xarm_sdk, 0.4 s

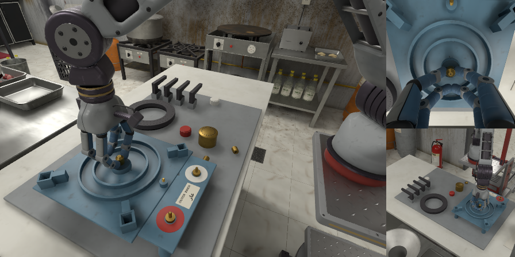R 840 325 89, 0 1 -100, -4 100 1, 11, tips 18 -13 146, 18 14 146, -18 7 143, -18 -5 143. Base. Camera 553 557 417, 31 -74 -59, -91 -41 4
arm.set_servo_cartesian([840.3, 324.7, 89.4, 179.6, 0.2, -177.8])
arm.set_gripper_position(74)
arm.move_thumb(18.4, -13.1, 146.0)
arm.move_index(18.4, 13.9, 146.4)
arm.move_middle(-18.4, 7.2, 143.2)
arm.move_ring(-18.4, -4.6, 143.0)
base.move(0.0, 0.0, 0.0)

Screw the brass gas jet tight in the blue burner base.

arm.set_servo_cartesian([833.9, 309.9, 90.0, 179.9, -0.4, -231.9])
arm.set_gripper_position(0)
arm.move_thumb(18.3, -2.3, 141.1)
arm.move_index(18.4, -2.9, 139.3)
arm.move_middle(-18.4, -0.4, 139.5)
arm.move_ring(-18.4, 2.9, 139.3)
base.move(0.2, 0.0, 0.0)
